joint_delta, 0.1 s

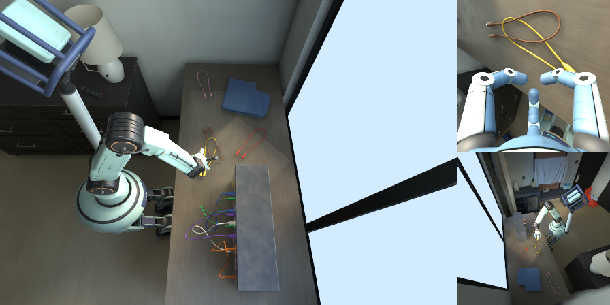R joints 5 16 129 64 37 53, 373 97 108, 14 51 -85, -38 -76 -52, 24, tips 0 -20 133, 17 10 133, -17 10 133. Torso joints 217. Base. Camera 369 -411 1208, 13 43 -89, 98 -20 5

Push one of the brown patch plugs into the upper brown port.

R459525468489502508501t500500500i500500501m500500500 B500500500
